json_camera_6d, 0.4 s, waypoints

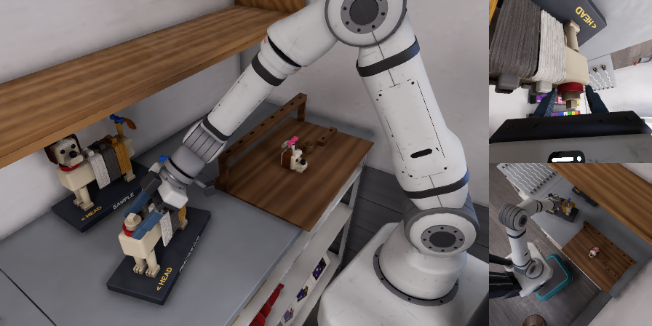R -226 123 721, -66 74 11, 47 52 -72, 55. Base. Camera 699, -2 -80 -60
{"arm": {"position": [-0.226, 0.123, 0.721], "rotation": [0.592, 0.420, 0.688, 0.465, 0.519, -0.717], "gripper": 0.055}, "base": [0.000, 0.000, 0.000]}

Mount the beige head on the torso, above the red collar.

{"arm": {"position": [-0.213, 0.096, 0.711], "rotation": [0.592, 0.421, 0.687, 0.464, 0.519, -0.718], "gripper": 0.055}, "base": [0.000, 0.000, 0.000]}
